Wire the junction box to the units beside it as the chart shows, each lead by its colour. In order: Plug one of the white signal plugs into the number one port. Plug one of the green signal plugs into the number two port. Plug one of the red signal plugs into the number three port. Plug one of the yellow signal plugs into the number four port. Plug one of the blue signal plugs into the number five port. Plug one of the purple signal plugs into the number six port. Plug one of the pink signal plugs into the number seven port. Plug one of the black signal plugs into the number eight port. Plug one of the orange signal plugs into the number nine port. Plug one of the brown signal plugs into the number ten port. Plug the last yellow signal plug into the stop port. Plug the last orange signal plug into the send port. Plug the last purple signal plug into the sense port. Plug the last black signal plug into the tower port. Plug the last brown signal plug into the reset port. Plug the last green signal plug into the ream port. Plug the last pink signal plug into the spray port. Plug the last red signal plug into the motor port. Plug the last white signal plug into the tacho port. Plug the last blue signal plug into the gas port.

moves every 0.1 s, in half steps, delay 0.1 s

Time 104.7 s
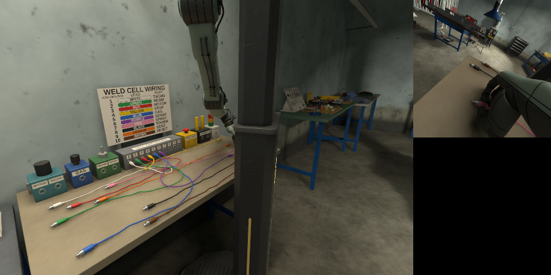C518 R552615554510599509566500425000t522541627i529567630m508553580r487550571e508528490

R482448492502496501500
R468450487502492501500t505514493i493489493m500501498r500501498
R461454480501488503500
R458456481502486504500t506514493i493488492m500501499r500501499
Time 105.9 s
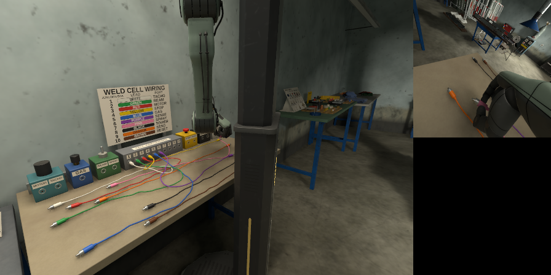C518 R516592538489598515593516468001t525541628i525568630m508554576r487552568e495547450

R394502456499450518500
R393506457499450518500
R395508458496450519500
R395512458495450518500t501515493
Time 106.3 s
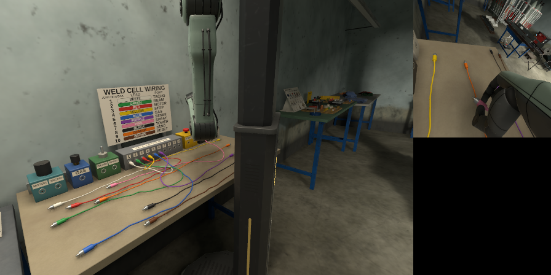C518 R493592528473596507596527504001t526541628i525568630m508554576r487552568e495549435

R394518460493450517500
R395524463490450517500
R394526465491452516500
R392534468493462512500
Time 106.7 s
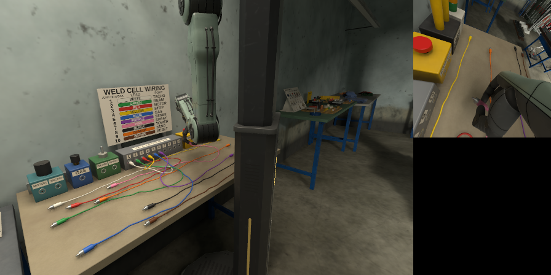C518 R469596518463592490585538537001t526541628i525568630m508554576r487552568e496549429

R393540474492472509500
R411538486496484507500
R438534499
R468522505
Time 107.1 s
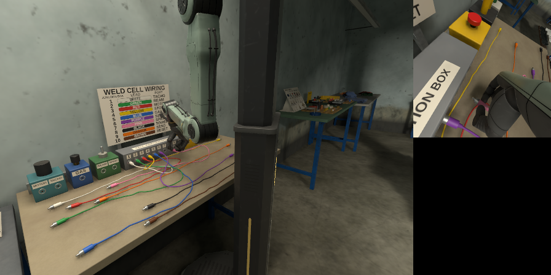C518 R447604511462590477573544552001t526541628i525568630m508554576r487552568e494549432

R489506503
R498500499499500502500
hold
Rt500515493i502487493
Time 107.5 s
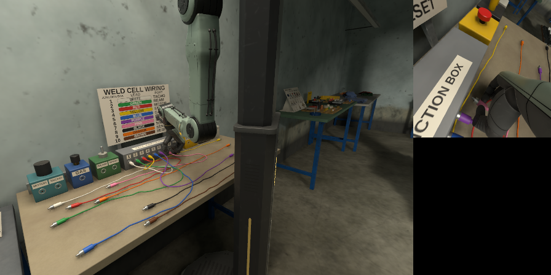C518 R443607512461589477572546552001t526541628i525568630m508554576r487552568e493549434

hold
hold
R495500509508476509500
R488500516517454519500
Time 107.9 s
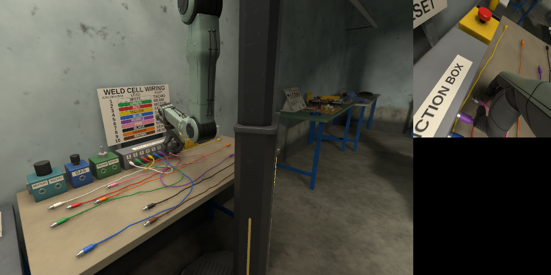C518 R443607512461589477572546552001t524541628i524568630m508554576r487552568e493549434

R487498515513468514500
R488498514
R488500514502498501500
R490500510
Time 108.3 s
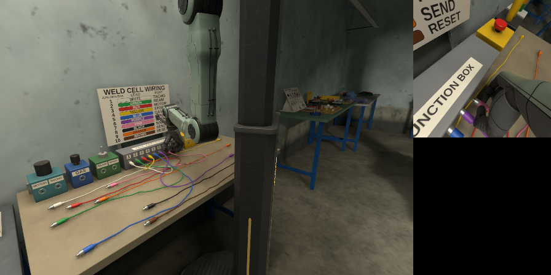C518 R440607515458587474554547570001t524541628i524568630m508554576r487552568e494549432

R491498508
R488496509i503486492
R484496512
R483498513
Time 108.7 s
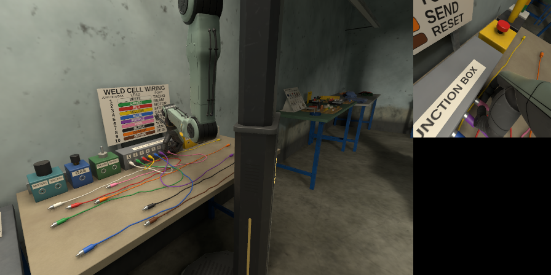C518 R439607517458587474554547570001t523542628i524569630m508554576r487552568e493549433

R482498515
R482496515
R484496512t501514493i502485491
hold
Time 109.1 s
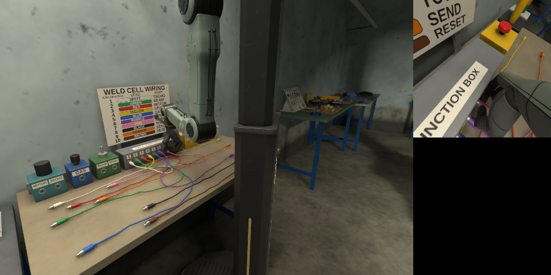C518 R438607518458587474555547569000t522542628i525569630m508554576r487552568e492549435

hold
hold
hold
R491496504
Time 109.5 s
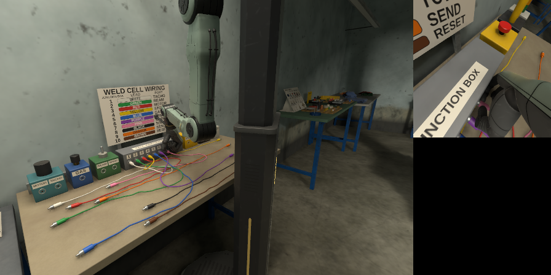C518 R438607518458587474555547569000t521542627i529569630m508554576r487552568e492549435

R497496498
R500498496
R501498494
R501498494
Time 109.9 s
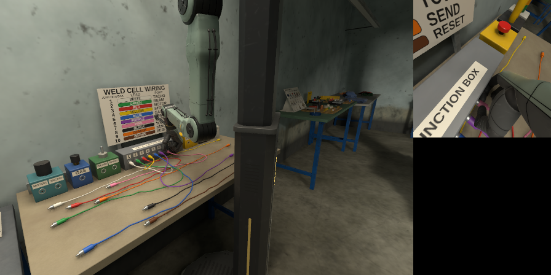C518 R438607518458587475555547569000t523542628i529569631m508554576r487552568e493549434

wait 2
Rt500507497i498491495
R498498496t500501500i500499500
R497498498t500499500i501500500
Ri501500500
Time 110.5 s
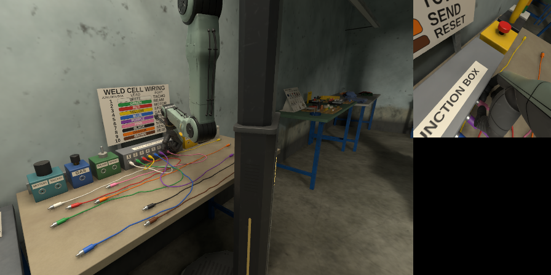C518 R438607517458587474554547570001t523542628i528570631m508554576r487552568e493549434

Rt500499499i500500499
R498496499t500499499i500501499m500500501r500500501
R501476494t500495501i500505499m500499503r500499502
R503454483t500493501i497508499m500499507r500498506
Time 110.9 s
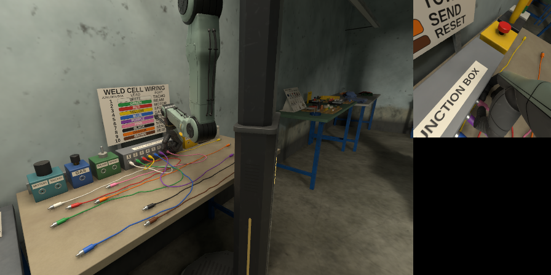C518 R438606517458587474554547570004t523540628i529572631m508554576r487552568e493549434

R484444452501496498500t499495501i494506499m500500507r500497508
R464446417500492496500t499498500i495503500m500500507r500498508
R456458399500486491500i497499500m500500506r500499505
R457468397502480488500m500499505r500500503
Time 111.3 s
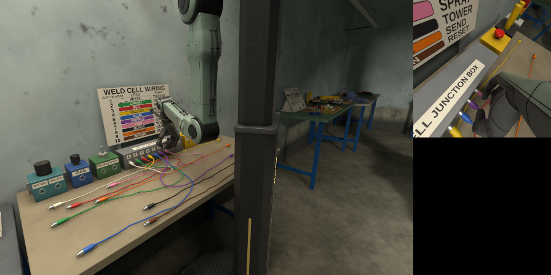C518 R435595507460588474553545572013t522534629i524580630m508553584r487548576e495549429

R461478402502476488500
R468484406502472488500m500500502r500500501
R474488409505468487500
R474490412507468488500
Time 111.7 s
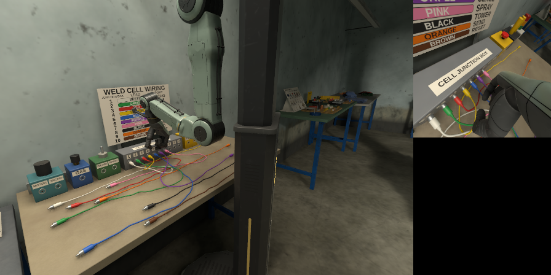C518 R427589482476593473542536583012t522534628i524579630m508552589r487548579e502549425

R476492413506468490500
R480496415507468492500
R484498415508468493500
R488498415508468493500
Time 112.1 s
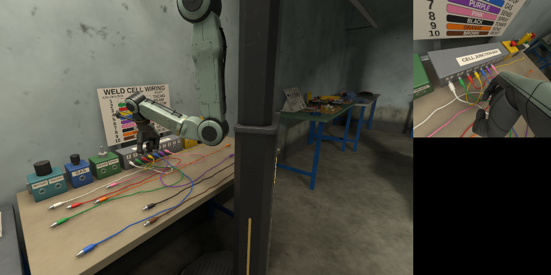C518 R423588466488596475526527593012t522534628i524579630m508553590r487548579e505549426

R490500416509468496500
R494502418507470499500
R498504418507470499500
R504506420507468499500
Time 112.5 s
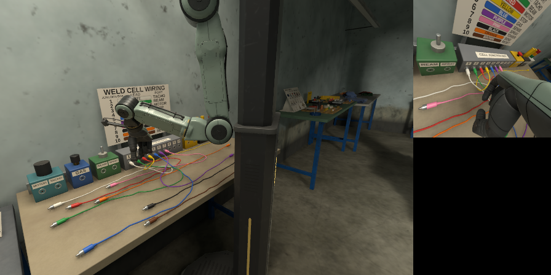C518 R421588447497598482504518598012t522534628i524578630m508553590r487548579e510548429

R506506421508466502500
R511508421507468504500
R516510424504468505500
R521512427503468506500
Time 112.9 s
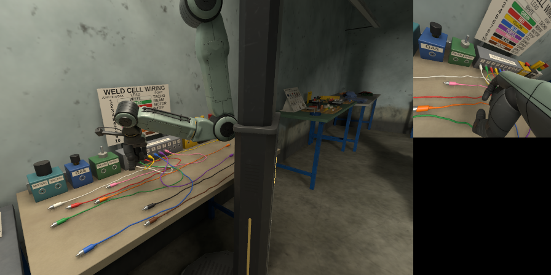C518 R423589430499599489480510597012t522534628i524579630m508553590r487548579e514547435

R526514430504468509500
R531516437502468508500
R535518442500468509500
R538520446500470509500
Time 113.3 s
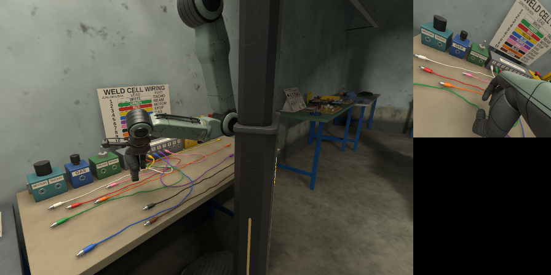C518 R429592415495600493457504590012t522534628i524578630m508553590r487548579e517546444

R545524461501476507500
R555528476497484505500
R563530486496488502500
R558534496499490502500
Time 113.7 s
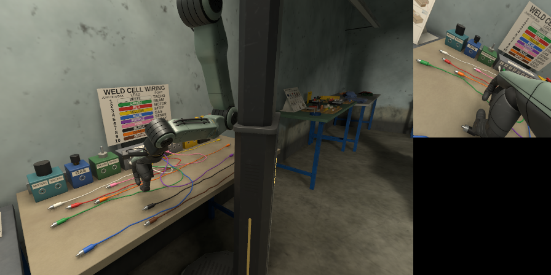C518 R439597406490599493442500581012t522534628i524578630m508553590r487548579e517543457

R545538505
R528532507498498499500
R513516505
hold
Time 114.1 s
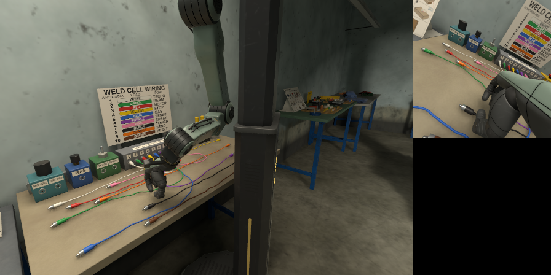C518 R448604407488599492438499579012t522534628i524578630m508553590r487548579e514540467

R500500500
hold
hold
R491508488
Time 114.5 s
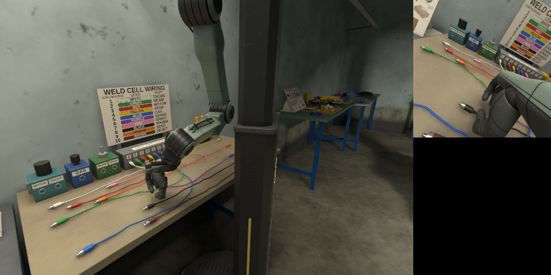C518 R449604407489599491438500578012t522534628i524578630m508553590r487548579e514540468

R482520478500498500500
R484532479
R489540487500498500500
R494538494
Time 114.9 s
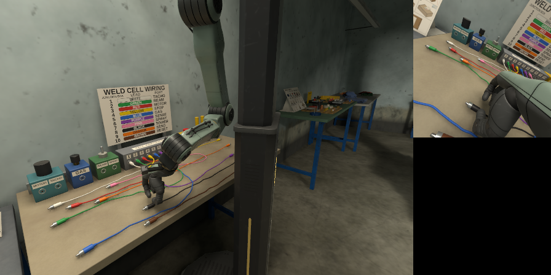C518 R446609404489599491437500578012t522534628i524578630m508553590r487548579e513541464

R498532499
R500518500
R500506500
hold
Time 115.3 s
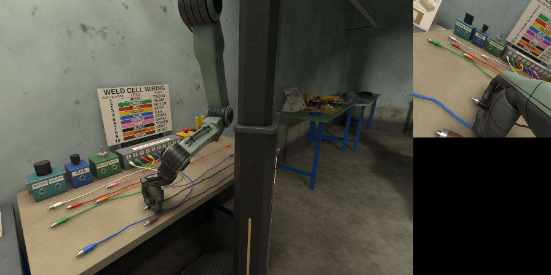C518 R445615403489599491437500578012t522534628i524578630m508553590r487548579e513542462

hold
Rt500503501i500497501
Rt500504501i500496501
Ri500496501
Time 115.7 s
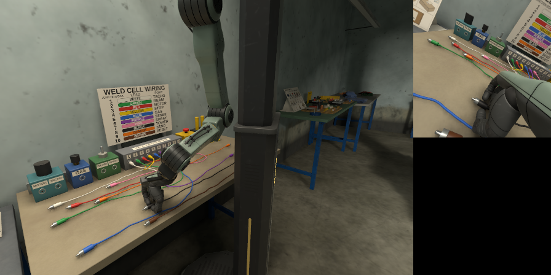C518 R445615403489599491437500578011t522535628i524578630m508553590r487548579e513542462

Rt500503500i500495500
Ri500495500
Ri500495500
Rt500502500i500496500
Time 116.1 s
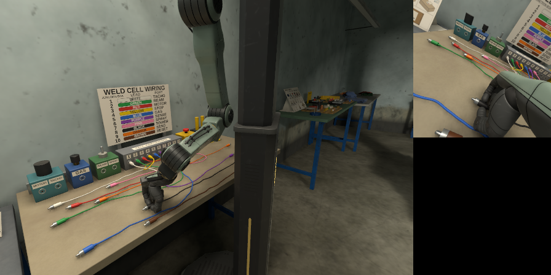C518 R445615403489599491437500578004t522539628i524572630m508553590r487548579e513542462

Rt500498500i500500501
Rt501504498i501495498m500500498r500500499
Rt501510495i502490494m500499496r500500496
Rt502515493i503486492
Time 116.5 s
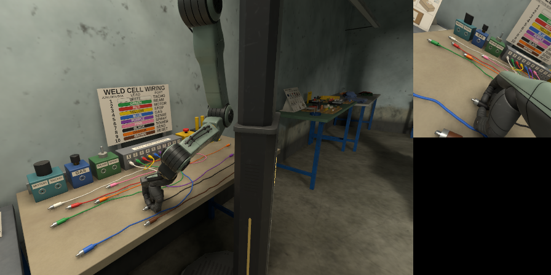C518 R445615403489599491437500578003t522539628i524570630m508553589r487548579e513542462

Rm500500496r500500496
Rt502514494i502486493m500500496r500500497
Rt502514494m500500496r500500497
Rm500500496r500501497
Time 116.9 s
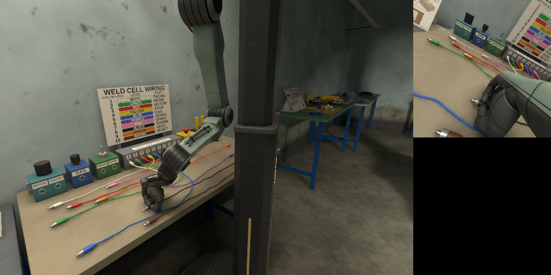C518 R445615403489599491437500577000t522541627i525568629m508552584r487548574e513542462

Rm500500496r500501497
hold
R498496499m500501497r500501497
R488476493
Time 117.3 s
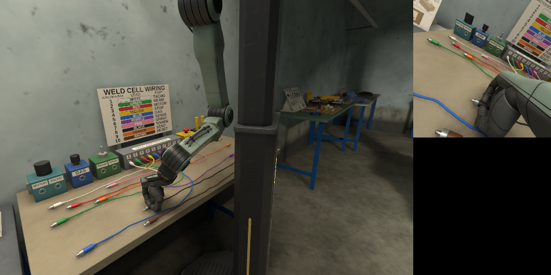C518 R445615403489599491437500577000t522541627i525568629m508552579r487549570e513542462

R474452490
R453438498500506500500m500501498r500502499
R437434510500510500500
R436442532501518498500
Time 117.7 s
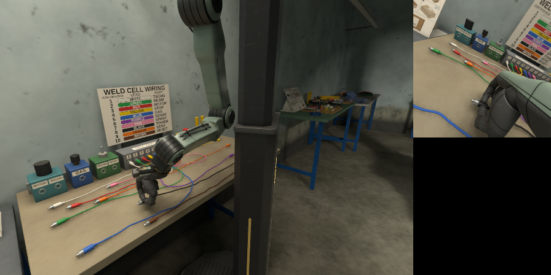C518 R439606402489599491438500578000t522541627i525568629m508553577r487551568e514543457

R441452551501528498500
R449460565501532498500
R460466574499534497500
R466472580499538497500
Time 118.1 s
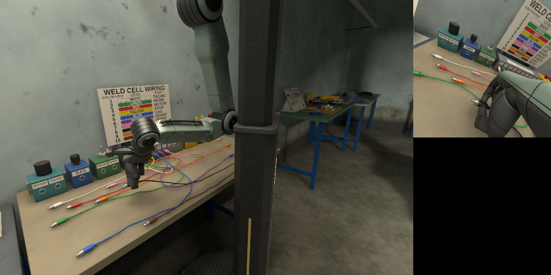C518 R426595412490599492453502588001t522541627i525568629m508554575r487552568e516546445

R473476584499538497500
R481478586497536498500
R487480587497536498500
R492484587497538498500
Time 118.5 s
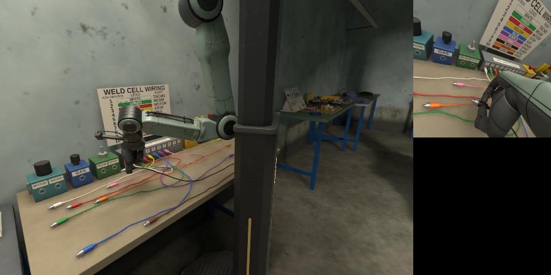C518 R420589430491599491479507598001t522541627i525568629m508554575r487552568e515547436

R499486587495538497500
R505488588492536498500
R513492586492536498500
R517494583491536500500
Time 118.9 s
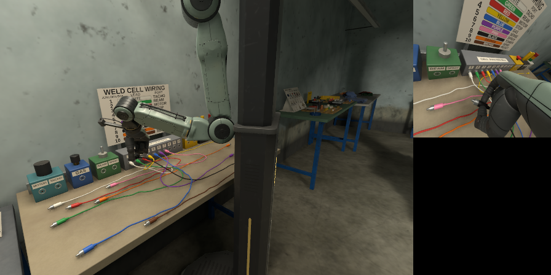C518 R419586449490599487507514599001t522541627i525568629m508554575r487552568e510548429

R521496581490536501500
R526500579490534501500
R529502579490534501500
R533506576487536502500
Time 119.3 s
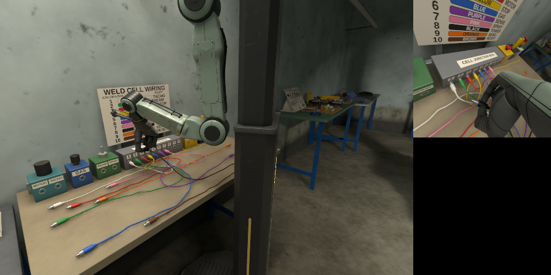C518 R423585467485597481532523592001t522541627i525568629m508554575r487552568e505549426

R538510575485538505500
R542514572487536506500
R543518570487536506500
R544522569486536508500
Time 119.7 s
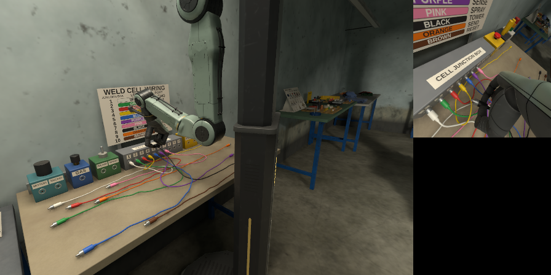C518 R431586484475594475554534577001t522541627i525568629m508554575r487552568e500549426

R547530571488532509500
R550538574490528510500
R552546578493524508500
R555556582497516505500t504514494
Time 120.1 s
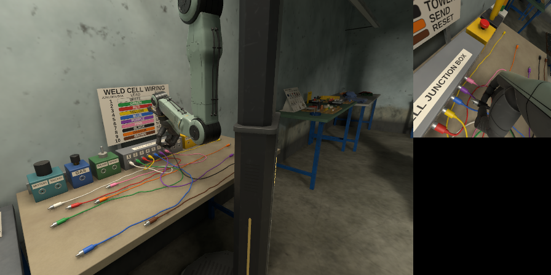C518 R440592500462588473567547557001t522541627i525568629m508554575r487552568e496549429

R546560577499508502500
R526552559
R507536536
R500518516
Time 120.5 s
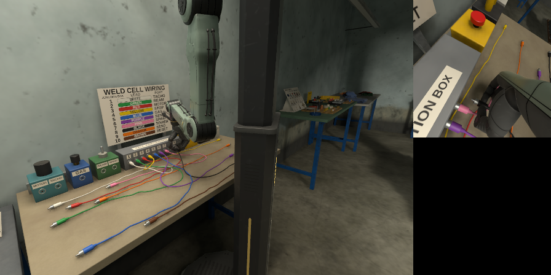C518 R449604516457586473570551550001t523541627i525568630m508554575r487552568e493549436

hold
hold
hold
hold
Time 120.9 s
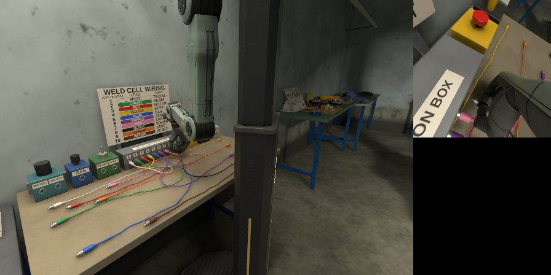C518 R449607518458587474570550551001t523541627i525568630m508554575r487552568e492549437

hold
hold
R493500505503494502500
R486500513504490505500
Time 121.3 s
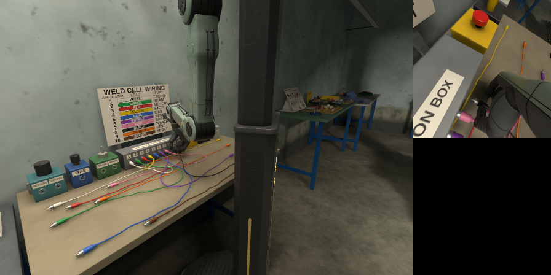C518 R449607518458587474570550551001t523541627i525568630m508554575r487552568e492549437

R485500514502492504500
R488500514502498501500
R489500512
R490500510
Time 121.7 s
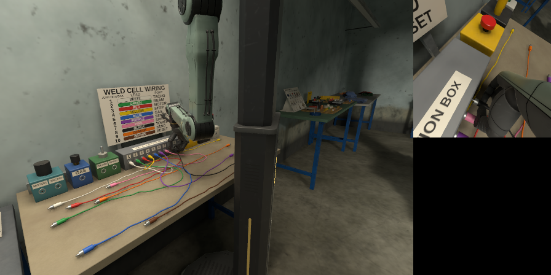C518 R446607521457586474567550555001t523541627i525568630m508554575r487552568e491549438

R490498510
R489498512
R486498513
R485498514
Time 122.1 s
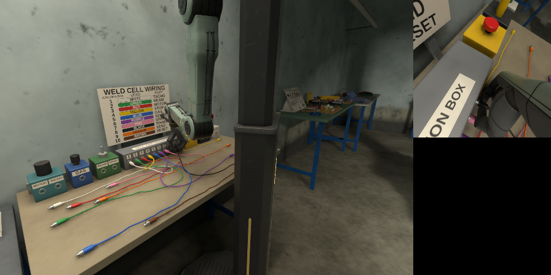C518 R445607522457586474567550555001t522541627i525568630m508554575r487552568e490548440

R484498516
R481498517
hold
Rt503514494
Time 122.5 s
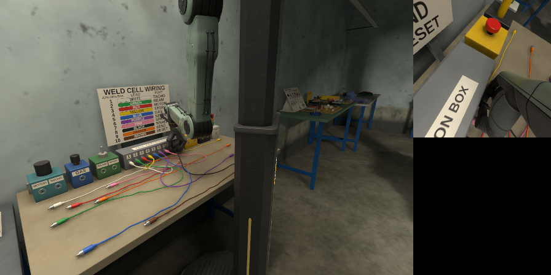C518 R444607523457586474567550555000t521542627i524569630m508554575r487552568e489548442

hold
hold
R494498503
R499498497
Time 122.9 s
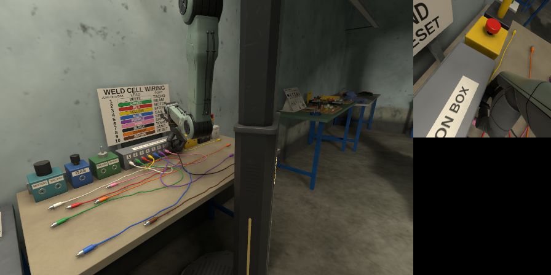C518 R444607524457586474567550555000t520542627i524569630m508554575r487552568e489548442

R501500494
R504500493
hold
hold
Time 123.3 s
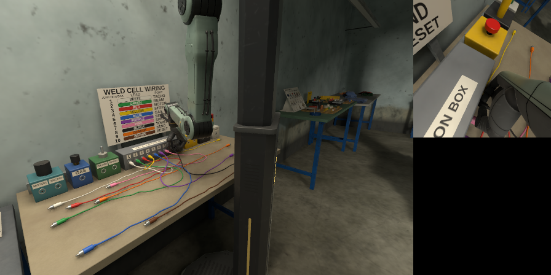C518 R444607523457586474567550555000t522542627i525569630m508554575r487552568e490548441

R500500496t501510495i502489494
R499500497t501504498i501496498
Rt500499500i500499500
R498500499i500501500
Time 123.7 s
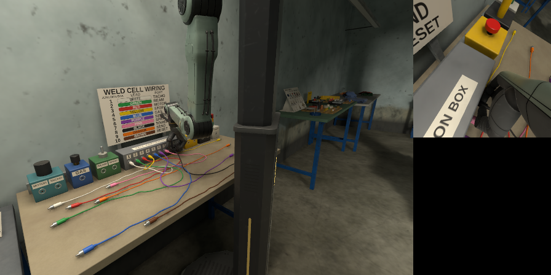C518 R444606523457586474567550555002t522541627i525570630m508554575r487552568e490548441

Rt500499500
R500496500i500501500
R504474498t500497500i500502500
R502450492500496500500t500493501i499507499m500499504r500498503
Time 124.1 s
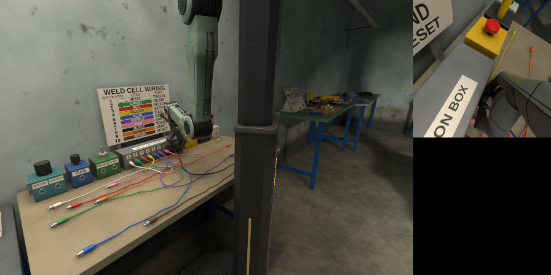C518 R444606523457586474567550555004t522540627i524572631m508554575r487552568e490548441

R478440462504486498500t500495501i499507499m500498508r500499506
R449444427506474494500i499505500m500498509r500499506
R437458409509462492500i500501500m500500508r500499507
R435474408511454493500i500499500m500501506r500498505
